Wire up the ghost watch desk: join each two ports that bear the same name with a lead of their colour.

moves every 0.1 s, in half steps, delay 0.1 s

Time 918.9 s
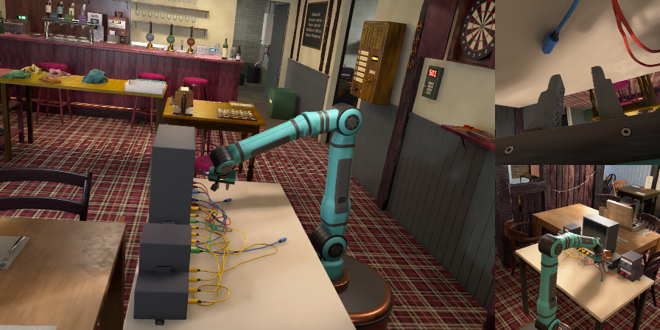C519 R493682680507577564401499511031

R519502484496552501500
R516502486496544501500
R512500489496534501500
R509500492498522500500
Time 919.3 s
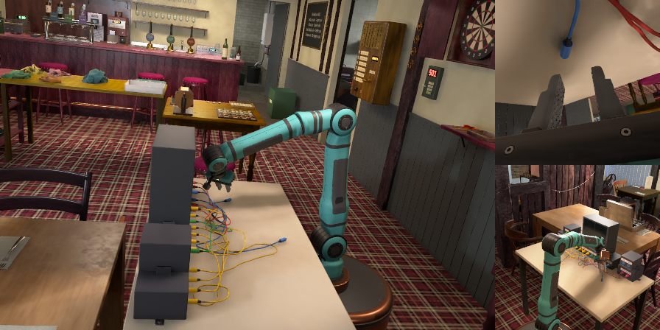C519 R495682677523578558407500538031

hold
hold
hold
hold
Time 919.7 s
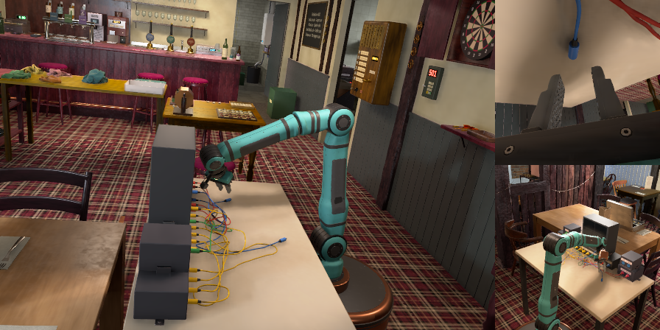C519 R496683676528579555411500546031

hold
hold
R502498502
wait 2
R503504505503494497508
R504508509507488496500
R507518515513480493500
R512524518519472492500
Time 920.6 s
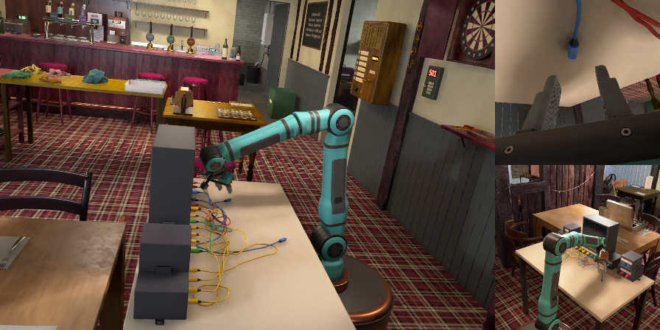C519 R496683677528578556411500545039

R515530521523468491500
R515532523527464492500
R514534526527464492500
R513536522527466494500
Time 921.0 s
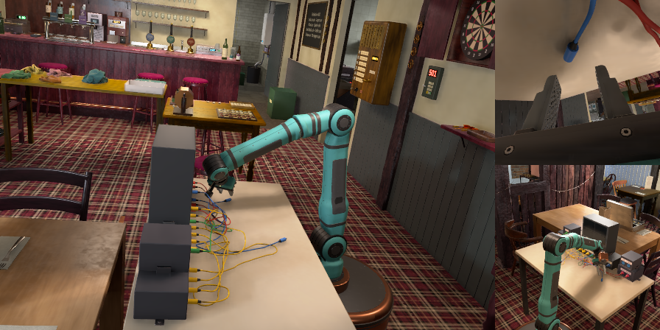C519 R498687680522570568405500531039

R510540516523474495500
R508542510518484498500
R505532505512492497500
hold
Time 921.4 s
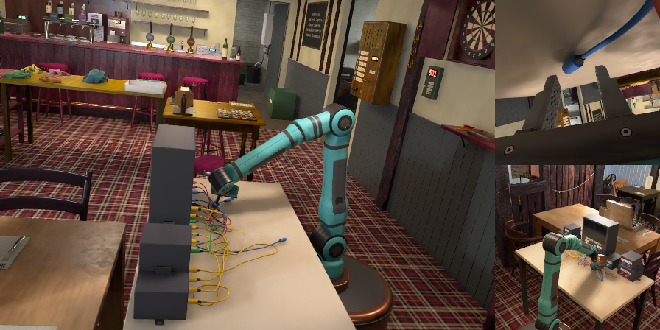C519 R499694683513560579401500516039

R502506502
hold
hold
hold
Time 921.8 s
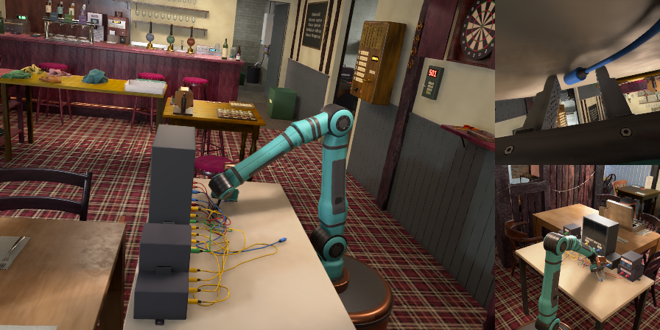C519 R499696683512558581401500515039

hold
R502498502500500500461
hold
hold
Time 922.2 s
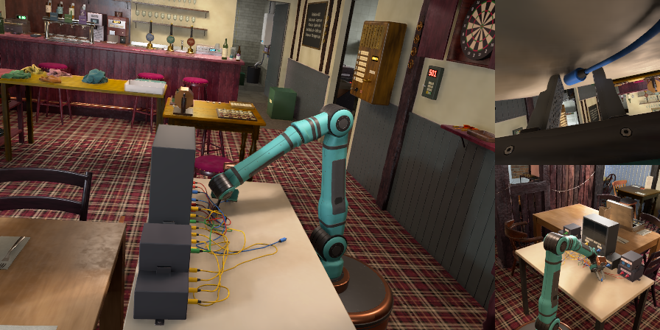C519 R499696683512558580401500515033

hold
R500498500
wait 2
R502488508492498502500
R505478522484498503500
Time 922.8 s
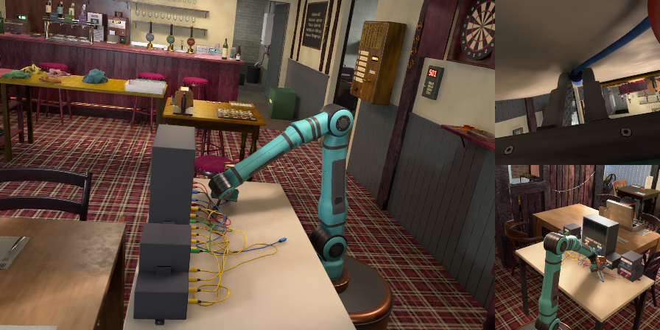C519 R499696683512558580401500515012

R511462551475500505500
R515452581471500506500
R516446605476498503500
R514442612484494503500
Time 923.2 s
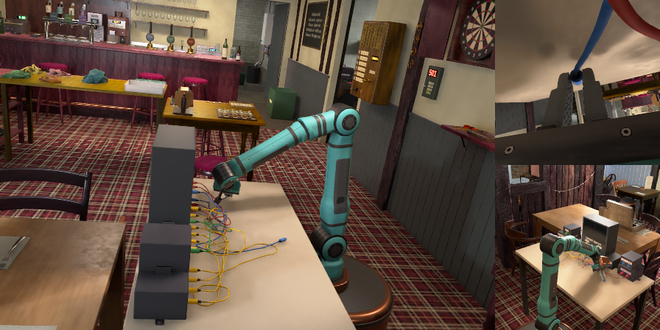C519 R500691690511568573401500515012

R500444586494480501500
R485448552502464502500
R471458525504452501500
R463464508504446501500
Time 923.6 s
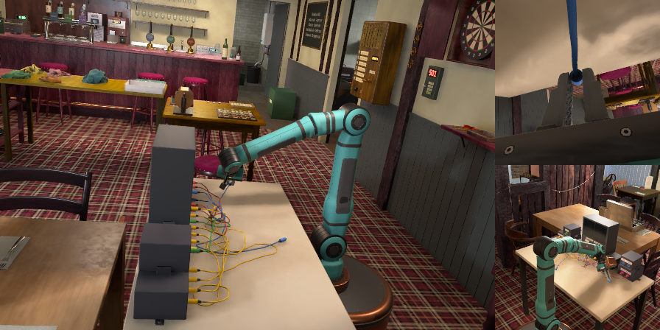C519 R500683703503571570400500504012

R460470504502444502500
R460474503502442502500
R460476503502442502500
R459478501502442502500
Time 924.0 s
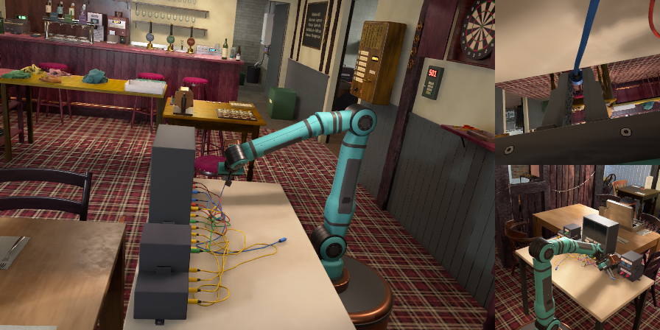C519 R494679703483570569403501476012

R459478501502442502500
R459478501500442502500
R461476500501442504500
R461476500501442504500
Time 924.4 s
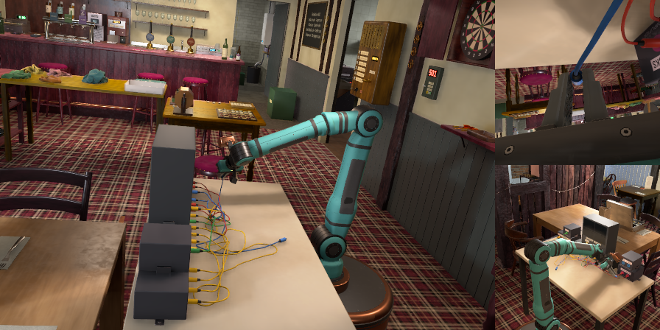C519 R488676704464570562414501449012

R461478500501442504500
R461478500500442502500
R459478499500442502500
R461476500501442504500
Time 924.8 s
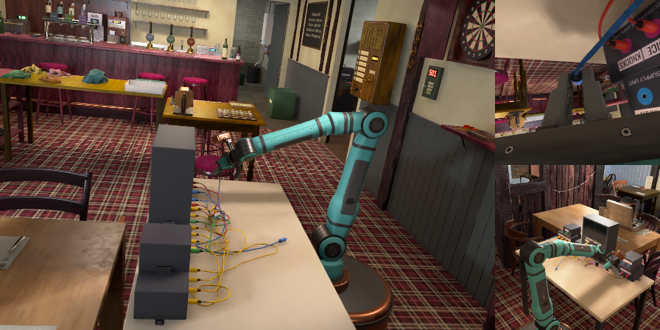C519 R482674704448569551430500428012

R461476500501442504500
R461478500501442504500
R461478500500444502500
R463478500500446502500
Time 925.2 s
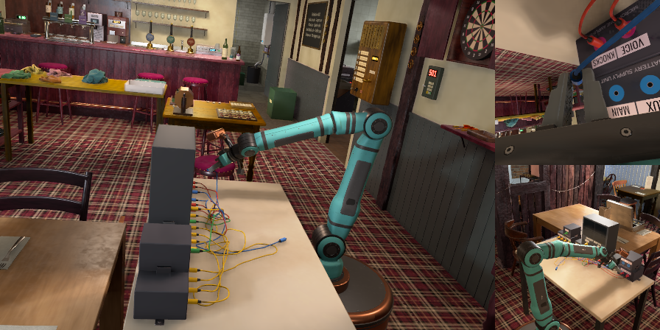C519 R476670703434568531458501409012

R465478499498450502500
R467480501499452504500
R469482500499458504500
hold
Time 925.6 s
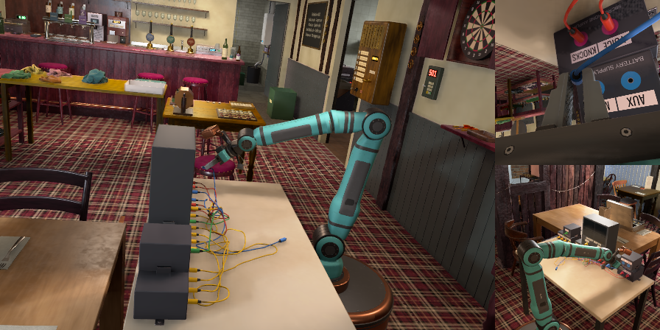C519 R470668703428568513483500401012

R488490501
R496494501500492502500
hold
hold
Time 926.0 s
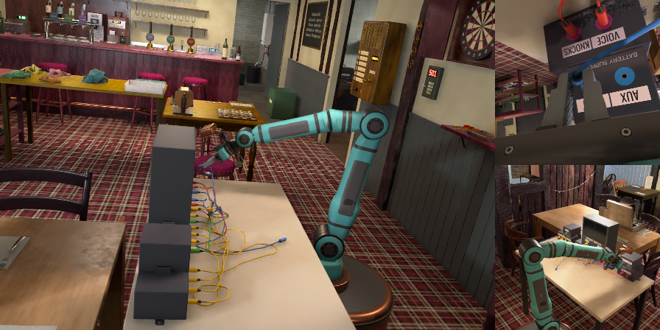C519 R468667703426567506492500400012

R502498500500500500500
hold
hold
hold
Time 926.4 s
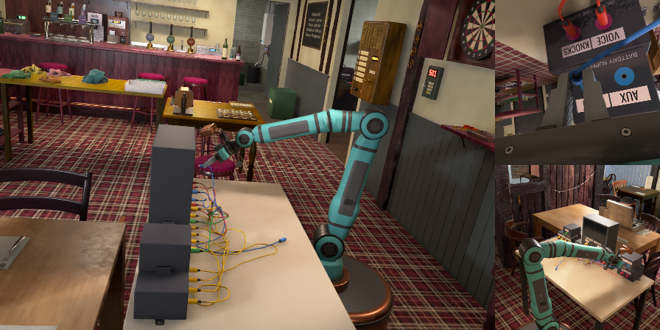C519 R468667703426567505493500400012

hold
R494494501500488502500
R484492501499474504500
R476492501500462508500
R473494500497458515500
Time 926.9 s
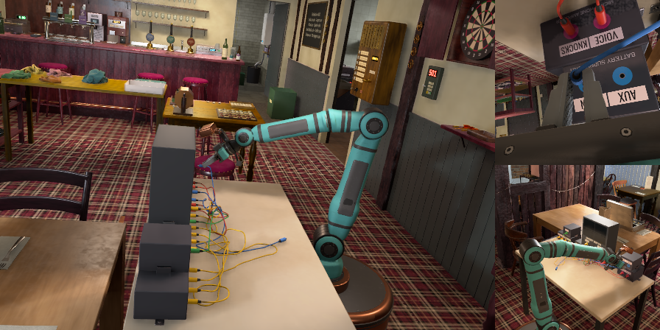C519 R467666703426567502497500400012

R473498500498460519500
R473500500496468521500
R478502501498476519500
hold
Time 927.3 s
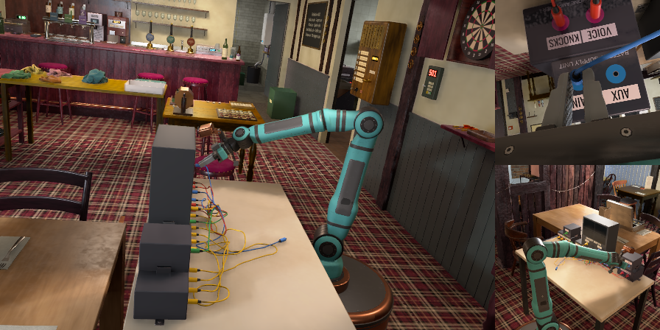C519 R463667703422560485519500402012

R492500502
R498498500
hold
hold
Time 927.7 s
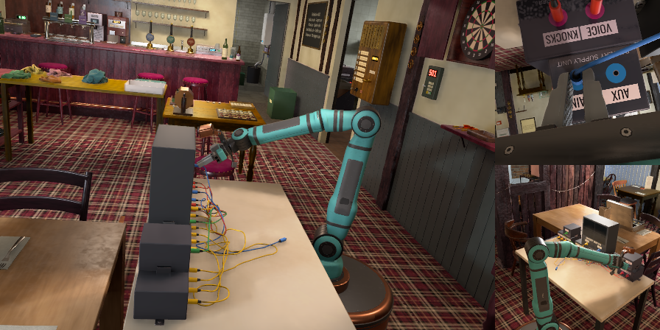C519 R461667703420557481523500403012

hold
R496496499
R491496498
R485498497
R483498497
R479496496499500504500
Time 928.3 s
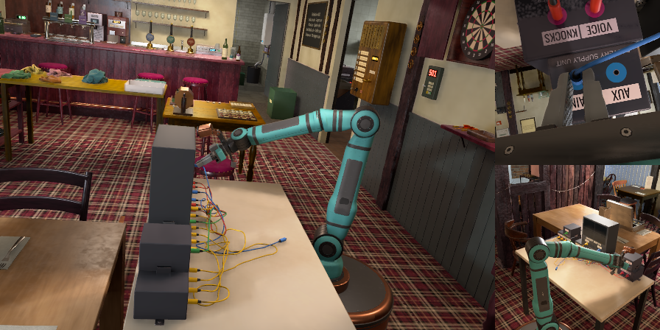C519 R460667703420557481523500403012

R475494497498500509500
R475494497498500511500
R479494496
hold
